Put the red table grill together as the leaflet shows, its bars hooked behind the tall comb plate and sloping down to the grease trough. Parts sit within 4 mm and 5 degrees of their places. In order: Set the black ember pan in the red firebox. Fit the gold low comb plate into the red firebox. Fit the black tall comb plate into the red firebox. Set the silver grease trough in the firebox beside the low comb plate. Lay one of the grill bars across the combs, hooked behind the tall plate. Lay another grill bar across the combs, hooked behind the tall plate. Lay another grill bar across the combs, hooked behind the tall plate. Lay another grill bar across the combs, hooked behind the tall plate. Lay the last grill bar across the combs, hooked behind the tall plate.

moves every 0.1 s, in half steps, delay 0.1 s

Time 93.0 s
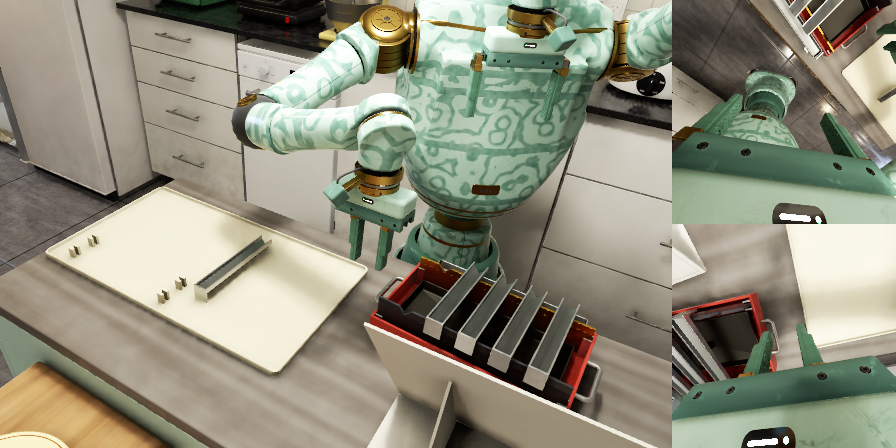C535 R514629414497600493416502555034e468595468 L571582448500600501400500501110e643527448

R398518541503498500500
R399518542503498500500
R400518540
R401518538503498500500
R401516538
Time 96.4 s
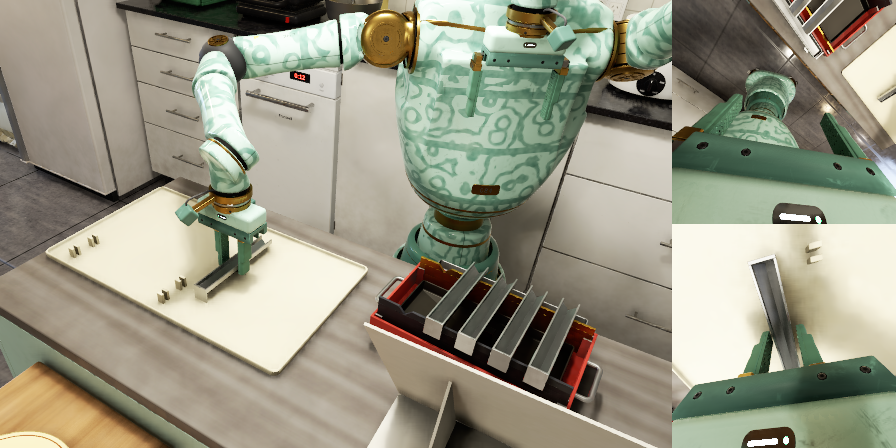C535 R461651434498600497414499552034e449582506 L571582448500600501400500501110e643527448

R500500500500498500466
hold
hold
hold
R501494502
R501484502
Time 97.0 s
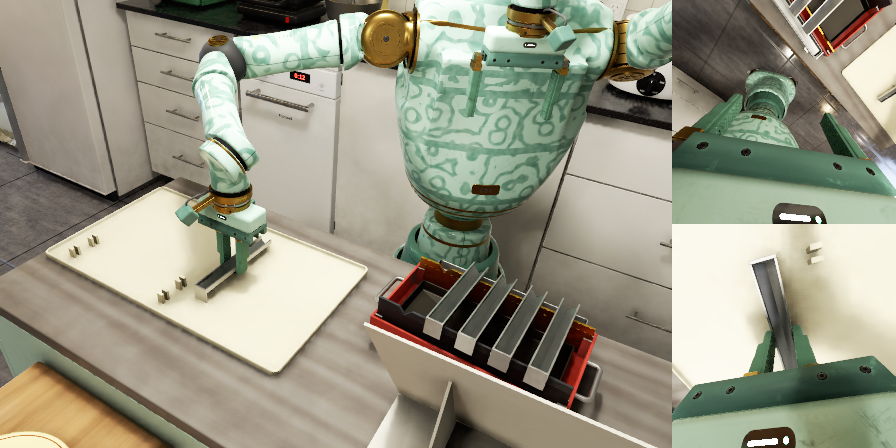C535 R461651434498600497414499551025e449582505 L571582448500600501400500501110e643527448

R502462499
R502440499
R515422496500502500500
R536414488
R560424480500502500500
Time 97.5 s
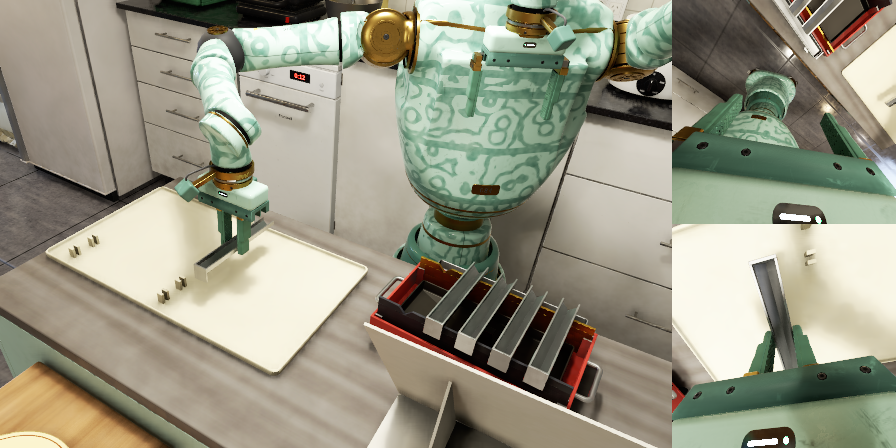C535 R463637433498600497414500552025e448578506 L571582448501600501400500501110e643527448

R584452472498502501500
R600474463498502501500
R607486460497502500500
R609490462497502500500
R607492463
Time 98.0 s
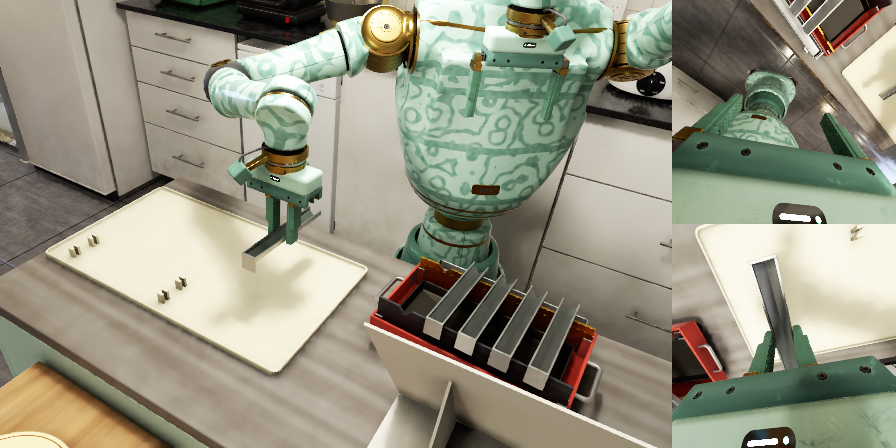C535 R486628425497600495415500553025e453589492 L571582448501600501400501501110e643527448

R605492464498502501500
R605492464
R604492465497502500500
R604492465497504500500e560508423
R605492464
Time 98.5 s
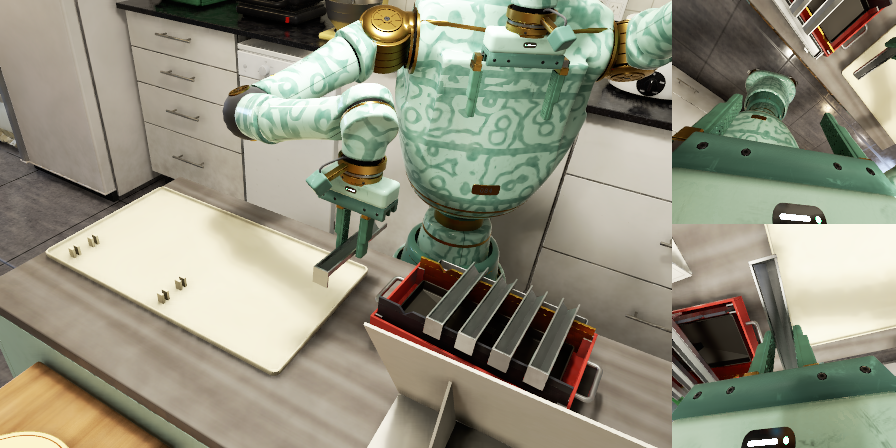C535 R513626416496600494416500555025e465593470 L571582448501600501400501501110e643527448

R605492464497502500500
R599492466497502500500
R586492471497502500500
R563498478
R536508488
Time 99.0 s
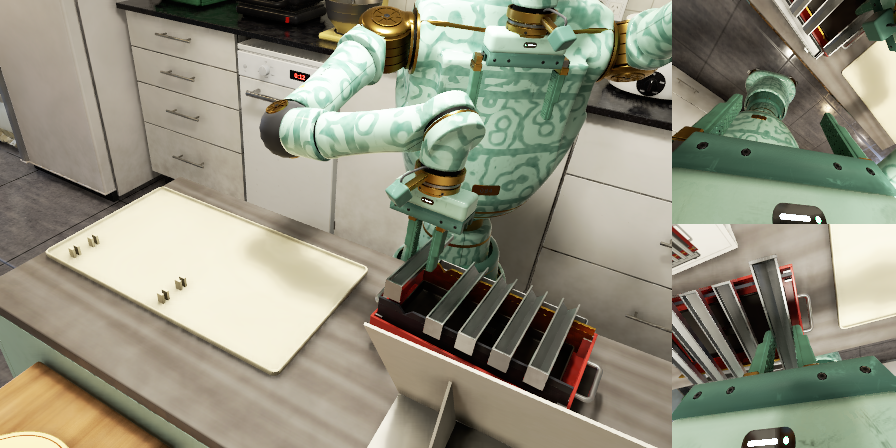C535 R538625407495600493418500557025e483592452 L571582448501600501400501501110e643527448

R515512496e515518496
Re507514500
hold
hold
hold
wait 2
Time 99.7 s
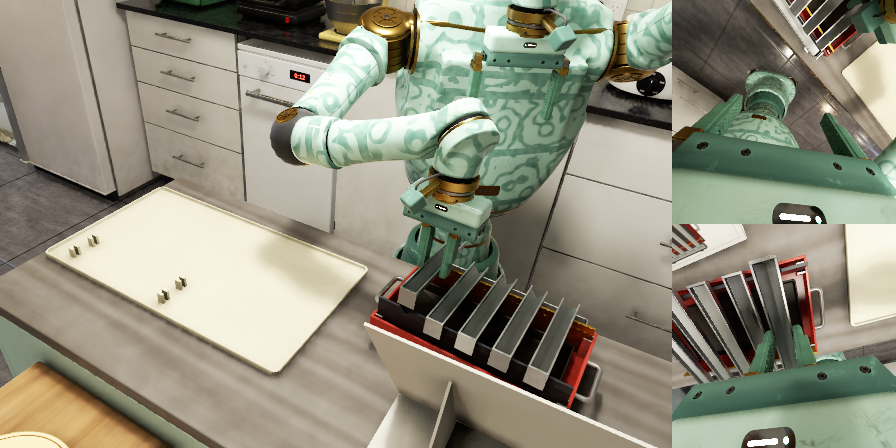C535 R541627406495600493418500557025e488594450 L571582448500600501400500501110e643527448

hold
R500508503
R497520502498502501500
R497528502
R498530501
R501526502
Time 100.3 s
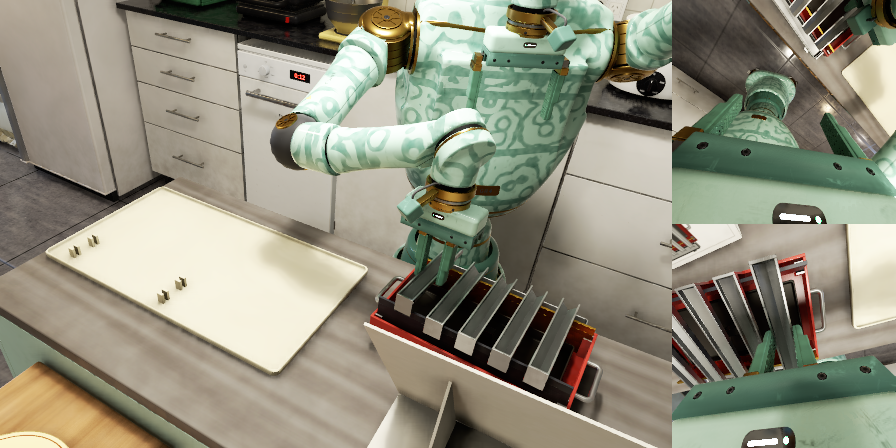C535 R541631406495600492418500558025e488597451 L571582448500600501400500501110e643527448

R501520502
hold
hold
R500502500
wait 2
R500502500497500500510
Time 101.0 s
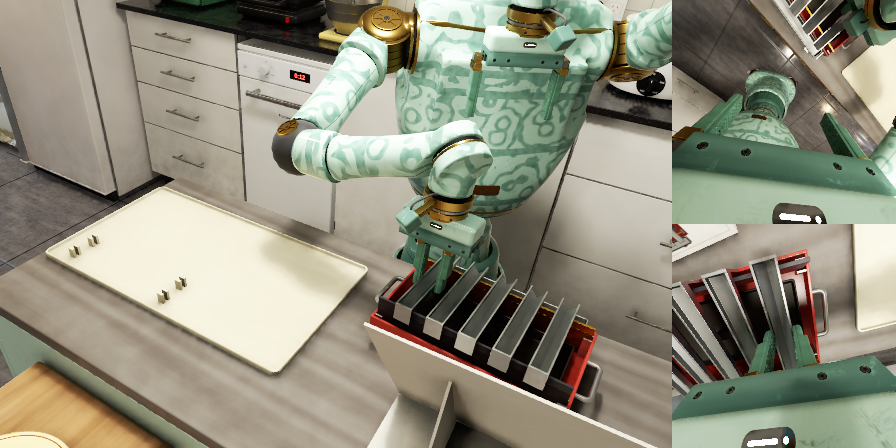C535 R541634407495600493418500557025e488600452 L571582448500600501400500501110e643527448

R500502500497500500509
hold
hold
R501492502
R501482502
R500462500
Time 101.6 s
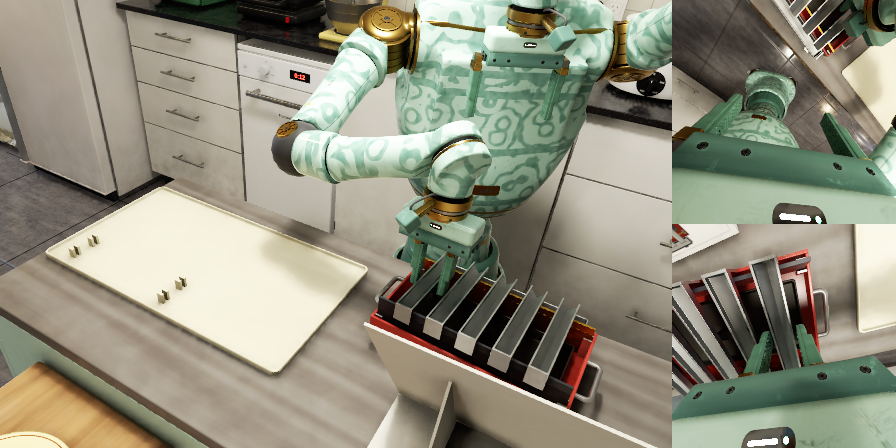C535 R541634406495600492418501557034e488600453 L571582448500600501400500501110e643527448

R500438500
R493418508
R481408522
R464416542502500499540
R444438562502500499540
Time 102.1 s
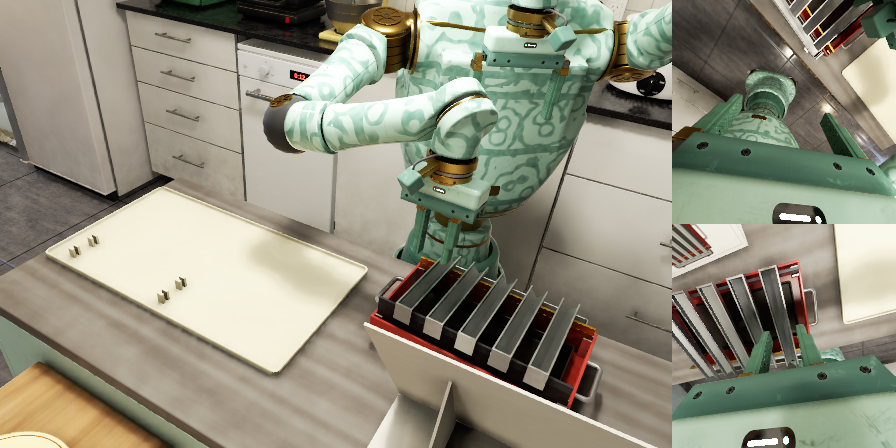C535 R539618408495599491418501557034e484586450 L571582448500600501400500501110e643527448

R429460575502500499540
R424468582503500500535e417452576
R428472578e426458578
R437476569e440470574
R452484553
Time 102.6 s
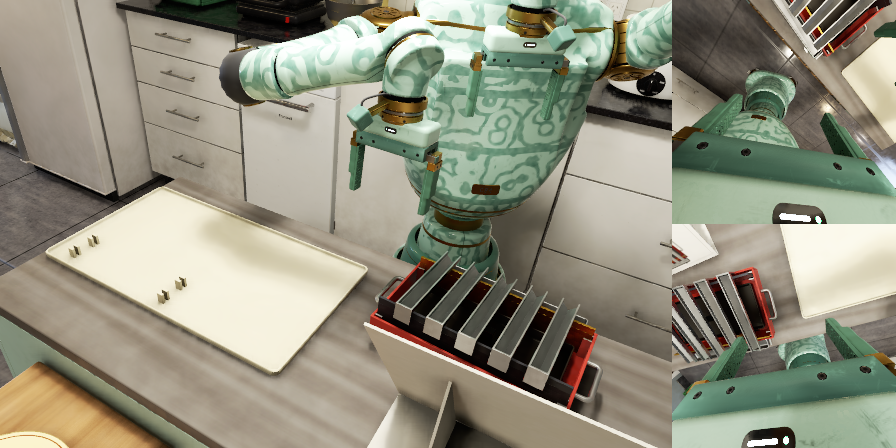C535 R522606426496600491418501557110e465573466 L571582448500600501400500501110e643527448

R466488535
R481496522
hold
hold
R500498500
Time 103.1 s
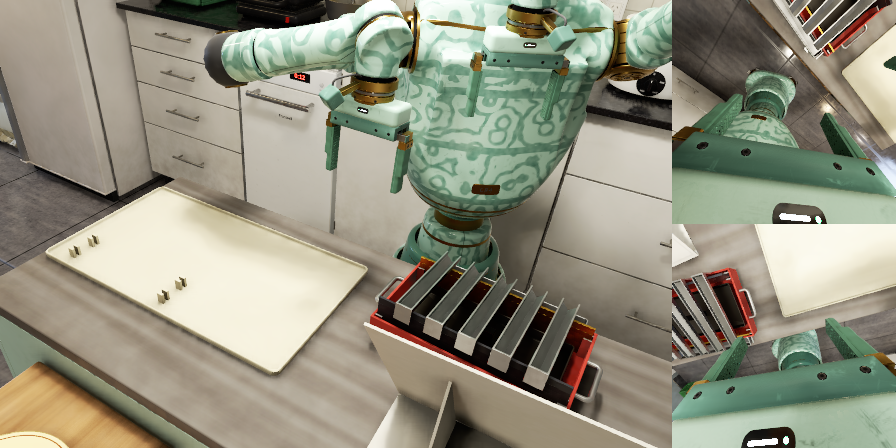C535 R514604434495600492418501557110e458571475 L571582448500600501400500501110e643527448

hold
hold
hold
hold
hold
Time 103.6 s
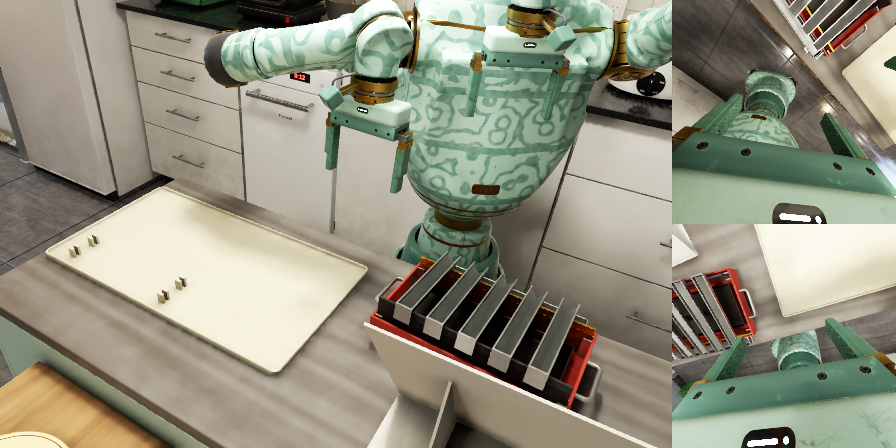C535 R514604434495600492418500557110e458571475 L571582448500600501400500501110e643527448

hold
hold
hold
hold
hold
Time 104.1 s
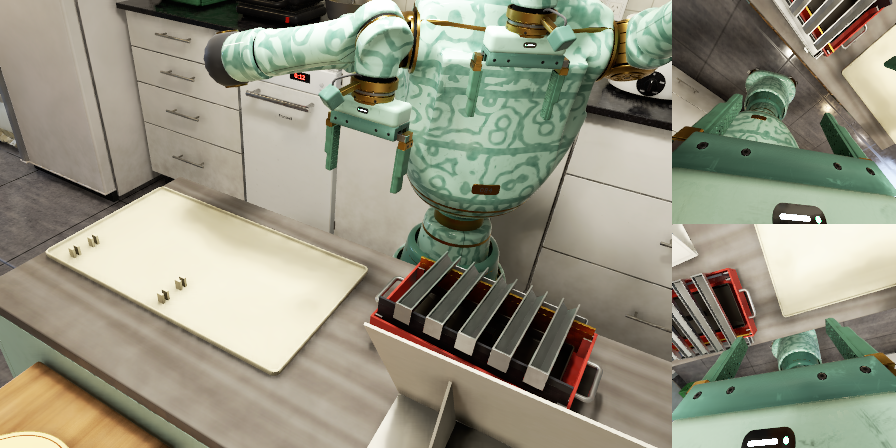C535 R514604434495600492418500557110e458571475 L571582448500600501400500501110e643527448

done
